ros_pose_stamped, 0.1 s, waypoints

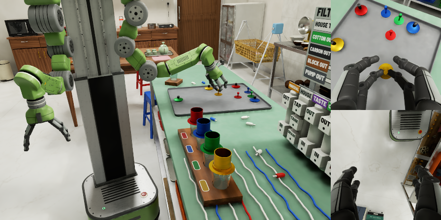R 358 -286 94, 0 0 -100, 0 100 0, 126, tips 18 -74 147, 18 74 147, -18 74 147, -18 -74 147. L 176 637 93, -6 50 -87, 99 12 0, 30, tips 19 23 147, 18 -23 146, -18 -12 148, -18 12 148. Base. Camera 1279 -163 579, -84 34 -42, 39 92 -4
right_pose: {position: {x: 0.3576, y: -0.2863, z: 0.0940}, orientation: {x: 0.000, y: -1.000, z: 0.001, w: 0.000}}
right_gripper: {position: 0.1261}
right_thumb: {thumb_x: 0.0184, thumb_y: -0.0738, thumb_z: 0.1467}
right_index: {index_x: 0.0184, index_y: 0.0736, index_z: 0.1467}
right_middle: {middle_x: -0.0184, middle_y: 0.0736, middle_z: 0.1467}
right_ring: {ring_x: -0.0184, ring_y: -0.0736, ring_z: 0.1467}
left_pose: {position: {x: 0.1758, y: 0.6369, z: 0.0934}, orientation: {x: -0.641, y: -0.723, z: -0.171, w: 0.195}}
left_gripper: {position: 0.0303}
left_thumb: {thumb_x: 0.0187, thumb_y: 0.0234, thumb_z: 0.1468}
left_index: {index_x: 0.0184, index_y: -0.0229, index_z: 0.1464}
left_middle: {middle_x: -0.0184, middle_y: -0.0117, middle_z: 0.1482}
left_ring: {ring_x: -0.0184, ring_y: 0.0118, ring_z: 0.1477}
base: {forward: 0.0000, left: 0.0000, turn_left: 0.000}

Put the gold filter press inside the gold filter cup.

right_pose: {position: {x: 0.3577, y: -0.2866, z: 0.0935}, orientation: {x: 0.000, y: -1.000, z: 0.000, w: 0.000}}
left_pose: {position: {x: 0.2654, y: 0.5998, z: 0.1183}, orientation: {x: -0.714, y: -0.650, z: -0.193, w: 0.175}}
left_gripper: {position: 0.0297}
left_index: {index_x: 0.0184, index_y: -0.0228, index_z: 0.1465}
left_middle: {middle_x: -0.0184, middle_y: 0.0059, middle_z: 0.1404}
left_ring: {ring_x: -0.0184, ring_y: -0.0050, ring_z: 0.1401}
base: {forward: -0.0002, left: 0.0000, turn_left: 0.000}
